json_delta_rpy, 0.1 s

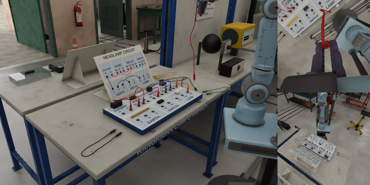R 378 -37 520, 13 -17 -98, -79 -61 0, 10. Base. Camera 335 1231 666, 24 -87 -43, -96 -27 0

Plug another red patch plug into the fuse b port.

{"arm": {"grip": 0.00}}
